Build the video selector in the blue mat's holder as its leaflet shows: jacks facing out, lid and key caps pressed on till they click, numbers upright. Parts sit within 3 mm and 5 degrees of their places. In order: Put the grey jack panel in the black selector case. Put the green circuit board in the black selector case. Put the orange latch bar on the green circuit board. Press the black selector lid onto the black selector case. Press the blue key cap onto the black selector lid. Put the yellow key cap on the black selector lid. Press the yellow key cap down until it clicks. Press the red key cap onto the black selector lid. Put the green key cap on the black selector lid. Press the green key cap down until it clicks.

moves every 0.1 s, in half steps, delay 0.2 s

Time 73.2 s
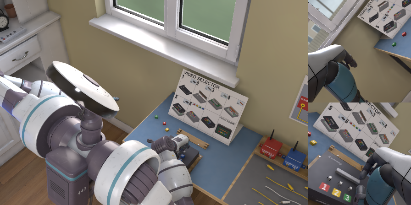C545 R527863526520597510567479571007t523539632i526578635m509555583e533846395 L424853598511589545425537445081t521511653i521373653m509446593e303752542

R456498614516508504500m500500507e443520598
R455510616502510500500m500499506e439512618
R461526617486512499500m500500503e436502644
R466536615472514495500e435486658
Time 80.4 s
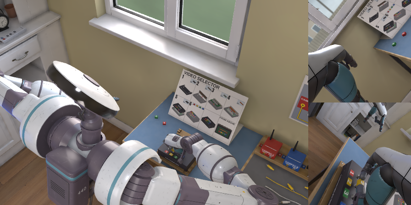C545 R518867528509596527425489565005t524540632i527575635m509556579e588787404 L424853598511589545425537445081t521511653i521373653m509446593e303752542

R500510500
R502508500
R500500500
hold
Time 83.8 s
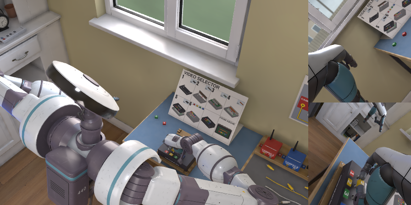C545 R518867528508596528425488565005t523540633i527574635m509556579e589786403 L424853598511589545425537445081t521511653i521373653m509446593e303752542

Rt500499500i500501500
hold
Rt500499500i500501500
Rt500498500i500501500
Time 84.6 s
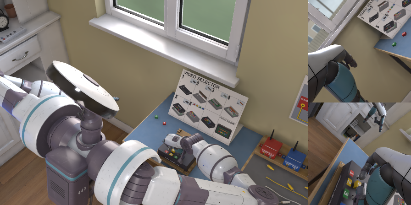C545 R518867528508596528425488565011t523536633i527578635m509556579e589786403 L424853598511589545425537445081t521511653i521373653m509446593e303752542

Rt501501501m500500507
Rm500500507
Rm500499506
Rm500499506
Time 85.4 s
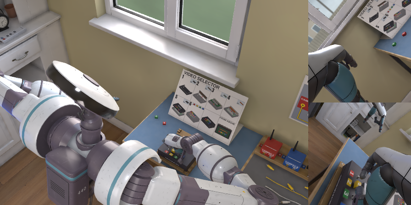C545 R518866528508596528425488565010t524537633i526580636m509554592e589786403 L424853598511589545425537445081t521511653i521373653m509446593e303752542

R491478511500492500500
R484488518502486502500
R480502522502484502500
R484512516502488502500
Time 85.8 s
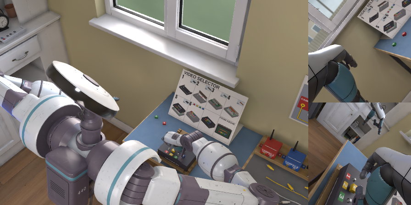C545 R516863530507596529422487561010t524537633i526580636m509554593e589784406 L424853598511589545425537445081t521511653i521373653m509446593e303752541

R491516509500492502500
R498516504
R500514500
R500516498
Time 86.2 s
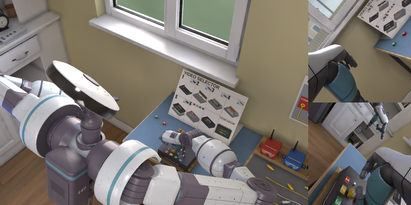C545 R514865533504596529418486556010t524537633i526580636m509554593e589785410 L424853598511589545425537445081t521511653i521373653m509446593e303752542

R500514498
R502518498e500500502
R502518498
Rt501498503
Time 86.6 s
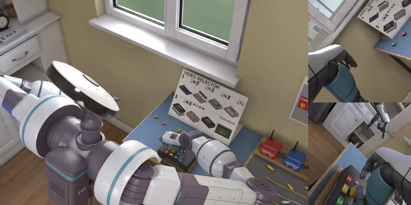C545 R514867532504596529418486556008t523539631i526580636m509554593e589785411 L424853598511589545425537445081t521511653i521373653m509446593e303752541

Rt502497504
Rt502496504
Rt502495505
R500510500t502494505 L504500502t500497501i500502501
R506490499 L518504502498496498500t500493500i500505501
R515466496502502500500t503494505 L536510500495490493500t500490500i500508501
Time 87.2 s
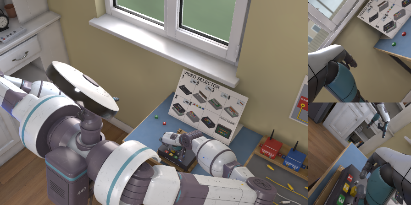C545 R514867532504596529418487556007t523539631i526580636m509554593e589784411 L424853598511589545425537445081t521511653i521373653m509446593e303752542

R536452486506514501500t502495503 L557514498493484489500t500489500i500509501
R557448474510528501500t500501499 L567514497491480487500t500490500i500510500
R581454460516540502500t499503498 L579518494491478487500t500490500i500510500
R595452456518544502500t499503498 L587520495491476487500t500490499i500510499
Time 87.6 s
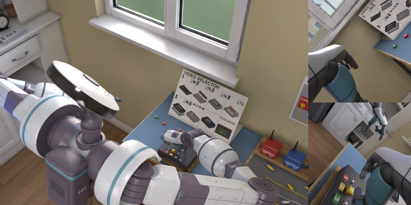C545 R519860531506595530421486560013t526534636i526580636m509554593e590782402 L432855598512590542432538438064t521499653i521383655m509446593e308764543

R604454453520546502500t499502498 L591524494490474485500t501490494i500510496
R605454455518548502500 L593524496490474483500t502489487i501510491e571608512
R603458457516546502500 L593526496490474483500t502490484i502510486
R601458461512544503500 L593526496490474485500i503509485
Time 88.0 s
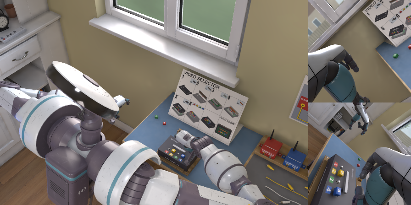C545 R538851522515591538443476579010t525537634i526580636m509554593e588781376 L449860596515592537447539425044t522486650i522397652m509446593e320786546

R593462462508540503500 L591526496486474484500t501494491i502509489
R584466467508536503500 L591524496483472486500t501492496i502509495
R571472471506532503500 L593524498481472486500t500490498i501510499e598582503
R561476476506528503500 L593526498481474488500t500491499i501505500e602574503
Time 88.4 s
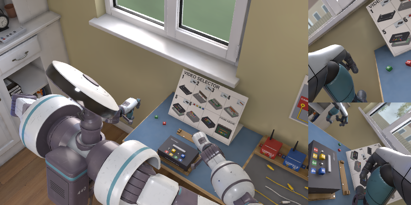C545 R557842514524589539468469590010t524537633i526580636m509554593e584778360 L467865595519593531466536413028t524476635i525410636m509446593e337805545

R548480481504522500500 L591524498481474488500i501505500e601568499
R538486486504516500500 L587524495479474488500t500499500i500503500e600564491
R523492492 L581522497481476488500i500503500e594554490
L572518500485478488500t500499500e586544489
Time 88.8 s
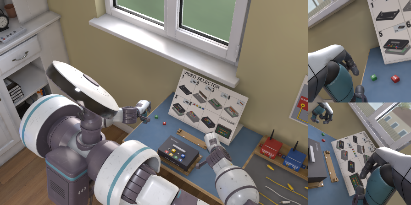C545 R569837509529588537485466593010t524537633i526580636m509554593e583776354 L485870593523595521485525404014t524466633i526418635m509446593e357819545

R500502500 L559520498485480490500t500500499e570536487
L547516497487482491500t500498499i500503499m500500499e558530488
R498498500500502500500 L538514498491488493500t500499500i500500499m500499500e545520491
L530518497494492495500i500501500
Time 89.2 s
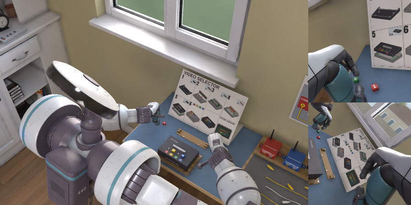C545 R571837508530588537487465593010t524537633i526580636m509554593e583775353 L499874593527595513501513401012t524466633i526420635m509446593e372827542

L522520500t500498500i500499500
L512524499
L504518498t500499500i500499500
hold
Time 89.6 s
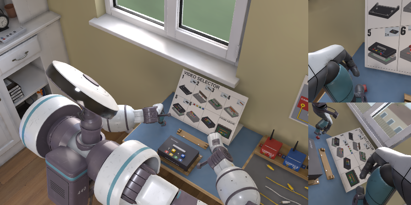C545 R570836508530588537488465593010t524537633i526580636m509554593e583776353 L505878592529595511507509401011t524464633i526420635m509445593e377830540

L500500500
hold
hold
L502514498
L502526498
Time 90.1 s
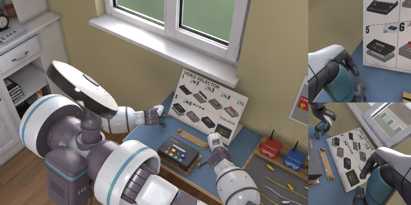C545 R570836508530588537488465593010t524537633i526580636m509554593e583776353 L505879592529595511507510401011t524464633i526420635m509445593e377830540

L500532496500498500500
L500524498
L500514498
hold
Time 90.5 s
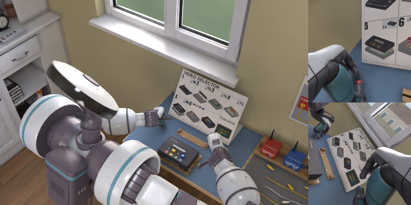C545 R570837508530588537488465593010t524537633i526580636m509554593e583776353 L505884592529595511507510401011t524464633i526420635m509445593e378832538

hold
Lt500499500i500501500
Lt500496500i500505500
hold
Li501505500
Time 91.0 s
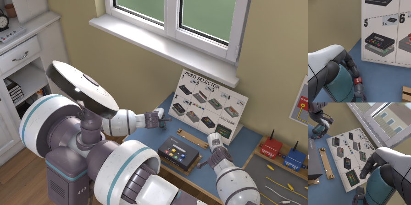C545 R570836508530588537488465593010t524537633i526580636m509554593e583776353 L505885592529595512508510401009t524463633i526421635m509445593e378832538

Lt500498500i501505500
Lt500498500i501505500
Lt500502500i499500500
Lt500498498i500502498m500500499
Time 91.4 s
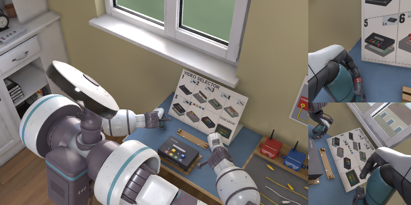C545 R570836508530588537488465593010t524537633i526580636m509554593e583776353 L505885592529595512508510401003t524460633i527427635m509445593e378832538

Lt501494497i501505497m500501496
Lt501491496i501508496
L500496500i501507497m500500496
L500480498t501491497i502509497m500500496e499492510
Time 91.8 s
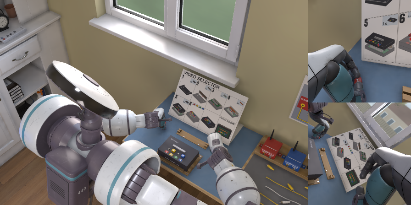C545 R570837508530588537488465593010t524537633i526580636m509554593e583776353 L505885592529595512508510401002t524459632i527428634m509446590e378832538

L501460492502502500500m500500496e497488514
L503448470506508501500t501490496m500500496e487490509
L506450440512516499500i501509496m500500496e478496500
L510454411518524500500e471500493
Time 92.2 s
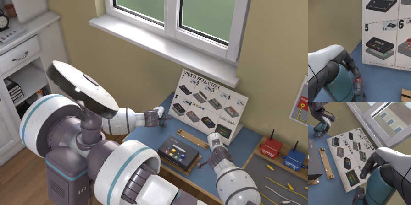C545 R571836508530588537488465593010t524537633i526580636m509554593e583776353 L506878590529595513506512401002t524459633i528428635m509446585e377830540

R500500500 L512458393520528498500m500500496e469502489
L513462383516532498500e471502489
L515466383510534499500e475500493
L514472387498534504500i502509495m500499498e482494500
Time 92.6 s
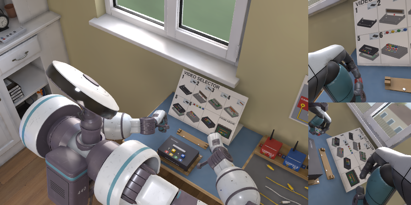C545 R570837508530588537488465593010t524537633i526580636m509554593e583776353 L507870570533592519488524404002t524459633i527428636m509446581e371830538

L514476391487534505500e491490507
L513480399481532506500e495490512
L510486409481530506500e499492512
L510490429483526506500
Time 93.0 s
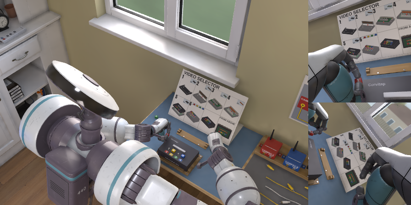C545 R570837508530588537488465593010t524537633i526580636m509554593e583776353 L509865548534594507466519408002t524459633i528428635m509445579e369829539

L508498445487522505500
L506512464492514503500
L503522476
L501520488
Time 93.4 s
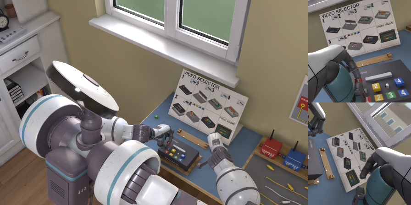C545 R571837508530588537488465593010t524537633i526580636m509554593e583776353 L511864535530595495453511413002t524459633i528428635m509445579e370829540

L500510496498500500500
hold
hold
hold
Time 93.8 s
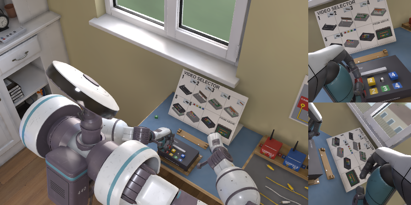C545 R571837508530588537488465593010t524537633i526580636m509554593e583776353 L511867534530595494452509413002t524459633i528428635m509445579e369830539

L502500498500500498500
L502502498502498496500
L502504496502498496500
L502508498
L502510498
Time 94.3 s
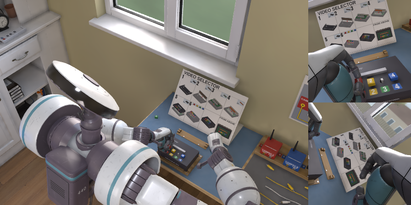C545 R571837508530588537488465593010t524537633i526580636m509554593e583776353 L511867533532595495453511412002t524459633i528428635m509445579e369830538

L500514500
L500510498500500498500
L500506500
hold
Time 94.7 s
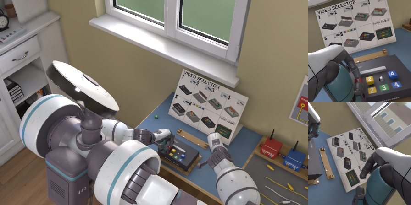C545 R571837508530588537488465593010t524537633i526580636m509554593e583776353 L511869533532594495453511412002t524459633i528428635m509445579e369831537

hold
hold
L500504500
L500508500
L500510500e502498504
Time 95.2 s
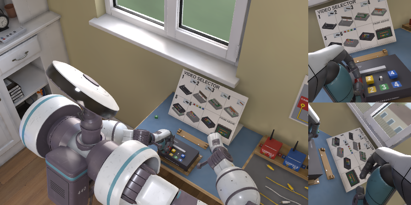C545 R571837508530588537488465593010t524537633i526580636m509554593e583776353 L511870533533594495453512412002t524459633i528428635m509445579e368831536

L500512500
L500514500
L500514500
hold
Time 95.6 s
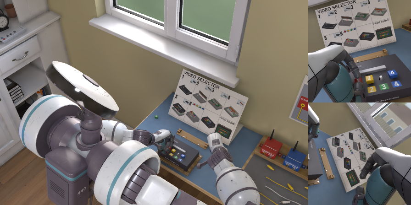C545 R570837508530588537488465593010t524537633i526580636m509554593e583776353 L511870533533594495453512412002t524459633i528428635m509445579e368831537

hold
L500508502t501495499i500505498
L500504502t500500501i500501500
L500502502t500501500i500499500
L500500500t500501500
L500498498t500501500i500499500
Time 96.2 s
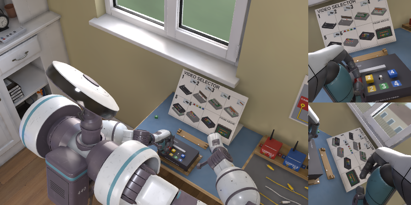C545 R571837508530588537488465593010t524537633i526580636m509554593e583776353 L511870533533594495453512412003t524459633i527427635m509445579e368831537

L498498498t500502500i500499500
L498496498t500503500i500497500
L500490500
L501474506t500501500
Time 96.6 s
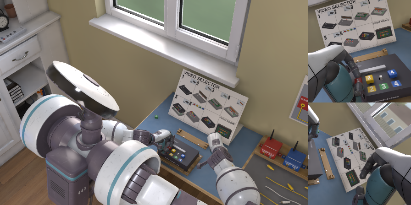C545 R571837508530588537488465593010t524537633i526580636m509554593e583776353 L511870533533594495453512412005t524461633i527426635m509445579e368831537

L500462514500502500500t500499500i499498500m500501506
L501468528502516500500m500500507
L501486542504530502500m500500507e476444552
L501506562506544505500m500500507e467422567
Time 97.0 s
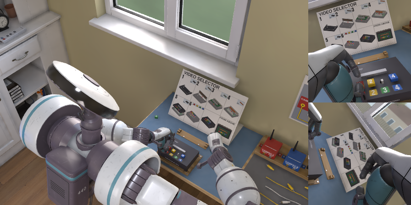C545 R571836508530588537488465593010t524537633i526580636m509554593e583776353 L511865535533594495452512413008t524462633i527423635m509445582e368828540

L500518574506554505500t500500501m500500506e466410573
L499528582506560503500m500501505e472406575
L499528584504562502500m500500503e486402575
L499524582504558502500e502400573
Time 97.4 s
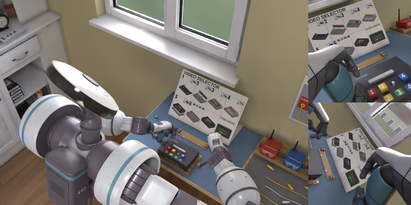C545 R570837508530588537488465593010t524537633i526580636m509554593e583776353 L512866546528596490428514432007t524462633i527422635m509445590e363812554

L500518578504554502500
L499520568502548502500
L498516560502540502500
L498514554502536502500
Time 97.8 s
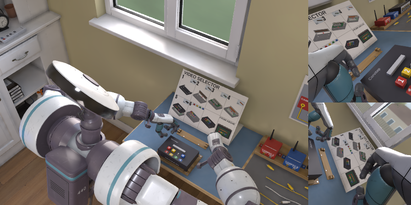C545 R570837508530588537488465593010t524537633i526580636m509554593e583776353 L512870562521596484407514465007t524462634i527422635m509445592e367794567

L499514550502534502500e537456528
L499512548502534502500e529488511
L496510542502534502500e521520496
L496508540502536500500e519536488
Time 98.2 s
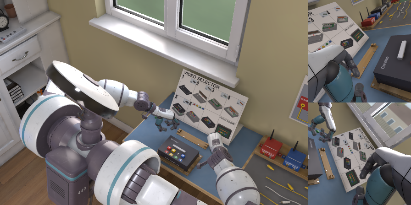C545 R571836508530588537488465593010t524537633i526580636m509554593e583776353 L512873572516597482402514488007t524462634i527422635m509445592e374784573

L490508539502544498500e526542487
L484508540504552496500
L482504538504558496500
L478502536504560496500
